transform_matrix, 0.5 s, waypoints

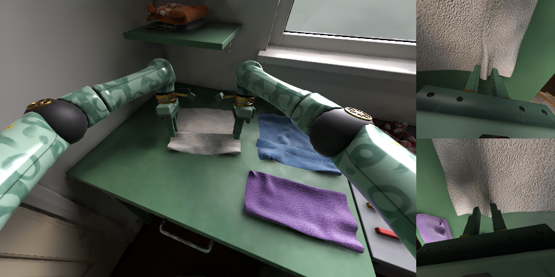R 627 -69 787, -30 6 -95, 95 5 -30, 22. L 617 176 789, -30 -9 -95, -95 -2 30, 22. Base. Head 5 48. Camera 226 7 1198, 67 6 -74, 9 -100 0
right matrix: -0.031 0.954 -0.298 0.627 0.997 0.052 0.065 -0.069 0.077 -0.295 -0.952 0.787; gripper: 0.022
left matrix: 0.042 -0.955 -0.295 0.617 -0.996 -0.016 -0.090 0.176 0.081 0.298 -0.951 0.789; gripper: 0.022
base: 0.000 0.000 0.000
head: 0.086 0.836

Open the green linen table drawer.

right matrix: -0.034 0.991 -0.129 0.650 0.997 0.042 0.061 -0.067 0.066 -0.127 -0.990 0.814
left matrix: 0.037 -0.991 -0.125 0.639 -0.997 -0.027 -0.077 0.178 0.073 0.127 -0.989 0.815
